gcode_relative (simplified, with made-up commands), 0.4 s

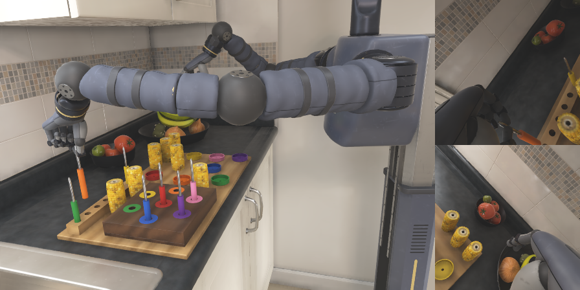R 544 -284 246, 0 0 -100, 100 0 0, 96, tips 15 -12 123, 23 106 124, 6 106 125, -10 40 66, -21 39 60. L 756 243 185, 7 -7 -100, -73 68 -10, 0, tips 17 -37 106, 19 -53 108, 7 -44 66, -9 -40 59, -21 -40 54. Base. Camera 353 971 437, 9 -95 -31, -100 -8 -6

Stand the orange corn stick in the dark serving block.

T2 G91 G1 X-50.8 Y-24.6 Z36.5 A0.3 B-0.1 C7.9 S0.2
T2 M100 (middle) 0.1 -1.0 -1.1
T2 M100 (little) -0.3 -0.9 -1.0
